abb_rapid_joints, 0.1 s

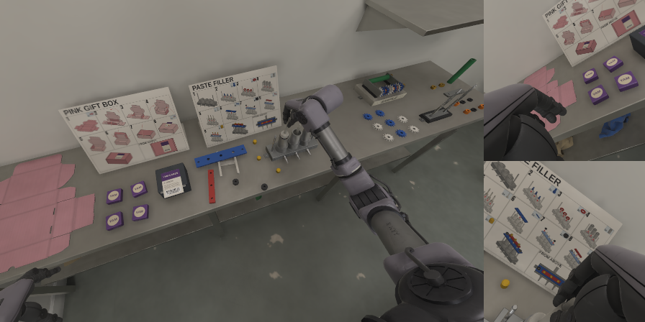R joints 21 40 99 31 -82 20, 560 -496 209, 3 3 -100, 97 -25 2, 4, tips 16 36 125, 21 56 126, 5 55 125, -12 42 56, -28 40 51. L joints 2 39 134 31 -92 26, 443 359 216, 0 0 -100, -100 0 0, 96, tips 15 12 123, 26 -105 124, 5 -106 125, -16 -106 122, -40 -102 103. Torso joints 526. Base. Head -34 58. Camera 217 -38 776, 44 -30 -85, -56 -83 0
T_ROB_R: MoveAbsJ [21.3,39.6,99.2,31.1,-81.5,19.8], vmax, fine, tool0;
T_ROB_R: g_MoveTo 4.5;
T_ROB_R: Set_thumb [15.5,36.3,124.8];
T_ROB_R: Set_index [21.2,56.2,125.7];
T_ROB_R: Set_middle [5.0,55.3,125.2];
T_ROB_R: Set_ring [-11.7,42.5,56.0];
T_ROB_R: Set_little [-27.7,40.2,51.1];
T_ROB_L: MoveAbsJ [2.3,39.2,134.5,31.4,-92.3,26.3], vmax, fine, tool0;
T_ROB_L: g_MoveTo 96.0;
T_ROB_L: Set_thumb [15.0,12.0,123.1];
T_ROB_L: Set_index [25.9,-105.4,124.4];
T_ROB_L: Set_middle [5.0,-106.2,125.3];
T_ROB_L: Set_ring [-16.1,-106.3,121.7];
T_ROB_L: Set_little [-39.7,-102.0,103.2];
Set_torso [526.5];
Set_base [0.0,0.0,0.0];
Set_head [-33.9,57.9];

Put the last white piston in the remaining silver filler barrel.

T_ROB_R: MoveAbsJ [20.8,38.9,98.6,30.4,-80.6,19.4], vmax, fine, tool0;
T_ROB_R: g_MoveTo 0.0;
T_ROB_R: Set_thumb [17.2,44.4,122.6];
T_ROB_R: Set_index [20.2,49.6,123.4];
T_ROB_R: Set_middle [5.0,54.0,124.8];
T_ROB_R: Set_ring [-11.6,42.1,56.0];
T_ROB_R: Set_little [-27.4,39.8,51.2];
T_ROB_L: MoveAbsJ [2.3,39.4,134.5,31.4,-92.2,26.4], vmax, fine, tool0;
Set_base [0.0,-0.1,0.0];
